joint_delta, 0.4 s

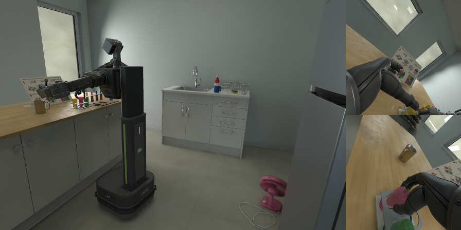R joints 113 16 -122 105 84 -28 36, 474 68 965, -1 -1 -100, 51 86 -1, 39, tips 13 12 105, 21 64 105, 5 63 105, -9 36 47, -18 35 42. L joints -66 72 53 120 10 20 156, 450 334 1092, 35 -94 0, -94 -35 0, 81, tips 13 10 103, 18 -89 104, 3 -90 105, -11 -90 102, -24 -88 86. Torso joints 713. Base. Camera -1174 1174 1305, 49 -83 -26, -86 -51 3

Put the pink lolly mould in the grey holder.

R476495489495452510531484t501511499i499495499m500494498r500500500l500500500
